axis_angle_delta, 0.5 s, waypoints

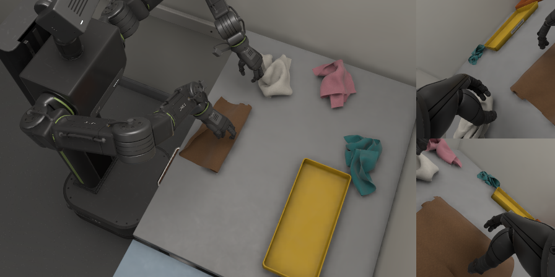R 477 89 908, 0 5 -100, 100 -2 0, 72, tips 12 -3 105, 20 81 105, 5 81 105, -8 33 56, -18 33 50. L 490 297 956, 0 -1 -100, -99 14 0, 29, tips 12 -19 104, 20 -60 105, 5 -60 105, -9 -34 55, -18 -33 50. Base. Camera 739 -562 2172, -20 42 -88, 91 41 -1

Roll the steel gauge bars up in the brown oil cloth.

right position: 1.9 1.6 -0.1; rotation: 0.97 -0.22 -0.04 1.0; gripper: 7.2; thumb: 0.0 0.0 0.0; index: 0.0 0.0 0.0; middle: 0.0 0.1 0.0; ring: 0.0 0.0 0.0; little: 0.0 0.0 -0.1
left position: 1.7 1.8 1.0; rotation: -0.05 0.00 -1.00 1.3; gripper: 2.9; thumb: 0.0 0.1 0.0; index: 0.0 0.0 0.0; middle: 0.0 0.0 0.0; ring: 0.0 -0.1 0.0; little: 0.1 0.0 0.0
base: 0.0 0.0 0.0
